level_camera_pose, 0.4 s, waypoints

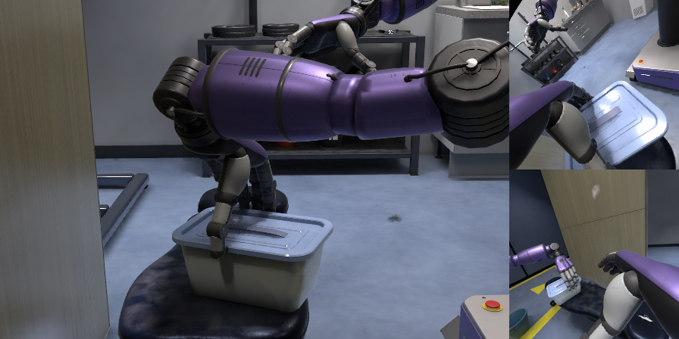R 192 237 1699, 4 63 -77, -97 -17 -19, 168, tips 26 -42 202, 37 207 201, 7 208 202, -22 208 196, -49 202 164. L -29 474 1219, 2 100 -1, -41 0 -91, 168, tips 28 33 207, 38 -190 214, 7 -189 215, -22 -188 211, -49 -182 179. Camera 1031, 0 28 96, 100 2 0
R548559675504563423403483481168t500500500i500500500m500500500r500500500l500500500 L493618555502600499459500409168t500500500i500500500m500500500r500500500l500500500

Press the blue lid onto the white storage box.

Rt500498499i500501500m500501499l499502498 L493622554503600500459501409168t499472507i499519506m500510502r500505501
